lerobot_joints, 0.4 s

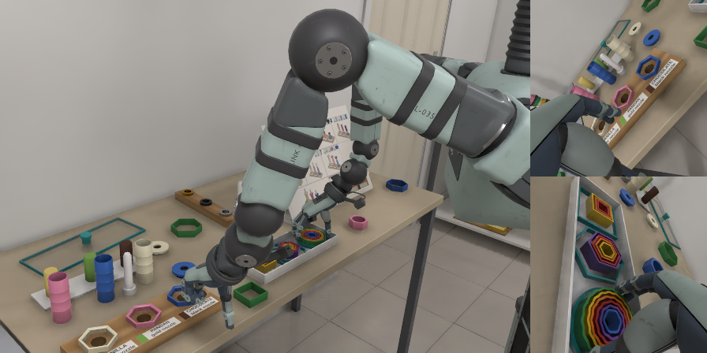R joints 98 39 -14 103 -43 21 -70, 390 -348 26, -1 1 -100, 94 35 0, 73, tips 13 -2 105, 20 83 106, 5 84 105, -8 36 47. L joints 121 14 -3 109 -22 16 -46, 500 195 147, -1 -1 -100, -86 51 0, 81, tips 12 9 104, 20 -87 105, 5 -88 105, -8 -34 55. Torso joints 806. Base. Camera 279 875 681, 19 -91 -38, -97 -22 5
{"right_j1.pos": 98.3, "right_j2.pos": 38.9, "right_j3.pos": -13.7, "right_j4.pos": 102.9, "right_j5.pos": -43.4, "right_j6.pos": 21.3, "right_j7.pos": -70.0, "right_grip.pos": 90, "right_thumb_x.pos": 13.0, "right_thumb_y.pos": -2.2, "right_thumb_z.pos": 105.0, "right_index_x.pos": 20.2, "right_index_y.pos": 83.0, "right_index_z.pos": 105.5, "right_middle_x.pos": 5.3, "right_middle_y.pos": 83.7, "right_middle_z.pos": 105.0, "right_ring_x.pos": -8.2, "right_ring_y.pos": 36.0, "right_ring_z.pos": 46.6, "left_j1.pos": 120.7, "left_j2.pos": 13.8, "left_j3.pos": -3.0, "left_j4.pos": 109.4, "left_j5.pos": -22.0, "left_j6.pos": 15.7, "left_j7.pos": -45.8, "left_grip.pos": 100, "left_thumb_x.pos": 12.4, "left_thumb_y.pos": 9.3, "left_thumb_z.pos": 103.6, "left_index_x.pos": 19.8, "left_index_y.pos": -86.6, "left_index_z.pos": 105.2, "left_middle_x.pos": 5.1, "left_middle_y.pos": -88.3, "left_middle_z.pos": 105.4, "left_ring_x.pos": -8.3, "left_ring_y.pos": -33.9, "left_ring_z.pos": 55.2, "t1.pos": 806.1, "forward.pos": 0.0, "left.pos": 0.0, "turn_left.pos": 0.0}

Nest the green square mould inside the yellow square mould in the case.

{"right_j1.pos": 98.4, "right_j2.pos": 38.7, "right_j3.pos": -13.6, "right_j4.pos": 102.7, "right_j5.pos": -43.2, "right_j6.pos": 21.2, "right_j7.pos": -69.6, "right_grip.pos": 100, "right_thumb_x.pos": 13.1, "right_thumb_y.pos": -7.6, "right_thumb_z.pos": 103.9, "right_index_x.pos": 20.2, "right_index_y.pos": 87.9, "right_index_z.pos": 104.5, "right_middle_x.pos": 5.3, "right_middle_y.pos": 88.3, "right_middle_z.pos": 105.0, "right_ring_x.pos": -8.2, "right_ring_y.pos": 33.9, "right_ring_z.pos": 53.4, "left_j1.pos": 120.7, "left_j2.pos": 13.8, "left_j3.pos": -3.0, "left_j4.pos": 109.4, "left_j5.pos": -22.0, "left_j6.pos": 15.6, "left_j7.pos": -45.8, "left_grip.pos": 100, "left_thumb_x.pos": 12.5, "left_thumb_y.pos": 9.5, "left_thumb_z.pos": 103.8, "left_index_x.pos": 19.9, "left_index_y.pos": -88.2, "left_index_z.pos": 105.5, "left_middle_x.pos": 5.1, "left_middle_y.pos": -88.5, "left_middle_z.pos": 105.4, "left_ring_x.pos": -8.3, "left_ring_y.pos": -33.7, "left_ring_z.pos": 55.4, "t1.pos": 806.1, "forward.pos": 0.1, "left.pos": -0.2, "turn_left.pos": 0.0}
